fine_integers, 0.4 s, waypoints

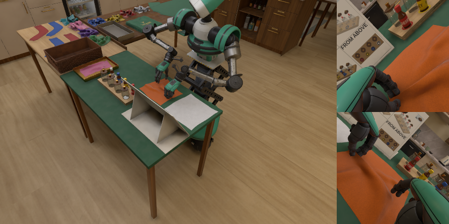R 399 -69 843, 20 3 -98, 97 16 20, 80, tips 19 -1 123, 24 94 126, 6 94 125, -10 40 66, -21 39 59. L 477 106 834, 1 0 -100, -99 14 -1, 7, tips 15 -35 124, 24 -56 125, 6 -58 125, -10 -40 65, -21 -40 58. Base. Camera 1266 962 1792, -49 -53 -69, -75 66 2
39923,-6946,84300,19470,22848,2255,8021,1892,-138,12280,2367,9384,12555,631,9382,12510,-960,4009,6560,-2136,3927,5927,47660,10594,83444,-20538,23722,-139,679,1511,-3504,12374,2358,-5580,12487,647,-5786,12486,-978,-4007,6464,-2138,-3969,5798,0,0,0

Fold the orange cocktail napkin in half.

38771,-7800,83883,19464,22819,2270,8748,1652,-901,12095,2371,9433,12515,633,9377,12507,-963,4016,6523,-2104,3938,5802,47677,10581,83363,-20559,23760,-17,782,1471,-3375,12409,2346,-5587,12471,649,-5777,12444,-982,-3998,6465,-2065,-3985,5725,-18,36,7
